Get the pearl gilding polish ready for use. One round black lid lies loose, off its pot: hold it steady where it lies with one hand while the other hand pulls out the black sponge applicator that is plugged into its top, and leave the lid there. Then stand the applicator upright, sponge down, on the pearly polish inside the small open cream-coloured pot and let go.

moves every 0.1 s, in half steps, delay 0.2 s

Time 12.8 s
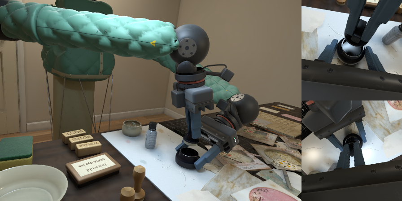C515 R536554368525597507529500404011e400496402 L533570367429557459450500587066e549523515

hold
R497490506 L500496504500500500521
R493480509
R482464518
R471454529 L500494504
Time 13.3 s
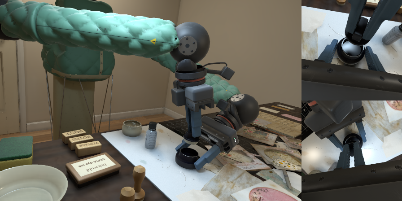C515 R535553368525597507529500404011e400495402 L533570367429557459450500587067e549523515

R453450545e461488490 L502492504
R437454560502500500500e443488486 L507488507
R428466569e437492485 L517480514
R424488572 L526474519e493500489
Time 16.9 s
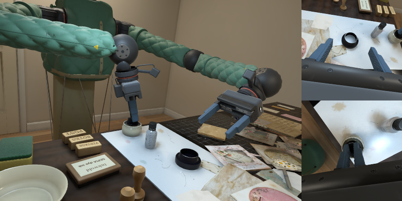C515 R496562404525596508529500404011e356499396 L549551376429557459450500587087e560514523

hold
hold
hold
hold
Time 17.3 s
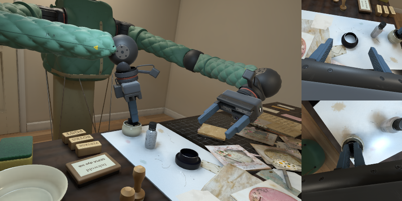C515 R496562404525596508529500404011e356499396 L549551376429557459450500587087e560514523

hold
R500498504500500500516
hold
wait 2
R500494502
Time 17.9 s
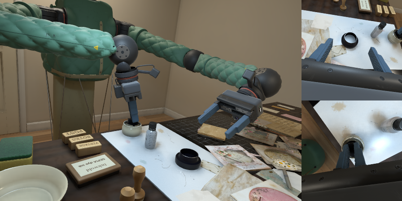C515 R496562404525596508529500404023e356499396 L549551376429557459450500587087e560514523

R498486502
R496474502
R494460501
R494446499
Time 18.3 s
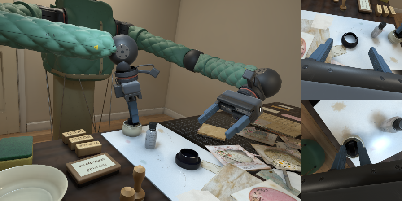C515 R496562404525596508529500404027e356499396 L549551376429557459450500587087e560514523

R490430499
R488426501e504470498
R490432499
R492448501
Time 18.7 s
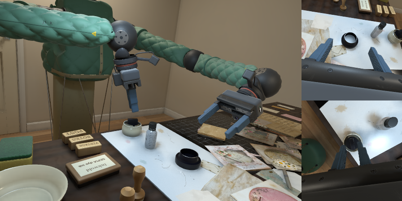C515 R494551403525596508529500404027e354495395 L549551376429557459450500587087e560514523

R496464502
R498476502
hold
hold
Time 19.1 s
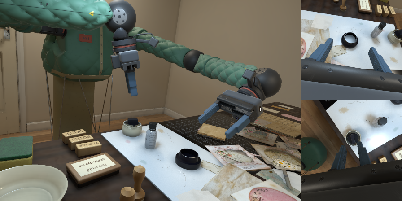C515 R493540403525596508529500404027e352489395 L549551376429557459450500587087e560514523

hold
hold
hold
R500496502
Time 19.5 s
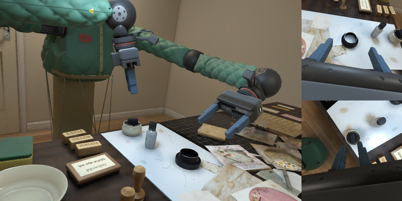C515 R493539403525596508529500404027e352489395 L549551376429557459450500587087e560514523

hold
hold
hold
hold
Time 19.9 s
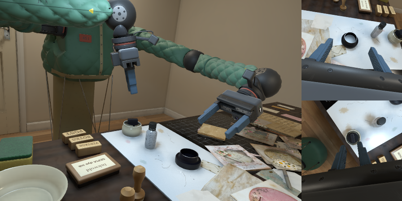C515 R493539403525596508529500404027e352489395 L549551376429557459450500587087e560514523

hold
hold
hold
hold
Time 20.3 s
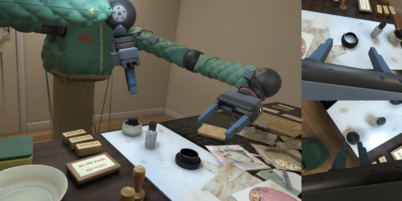C515 R493539403525596508529500404027e352489395 L549551376429557459450500587087e560514523

done
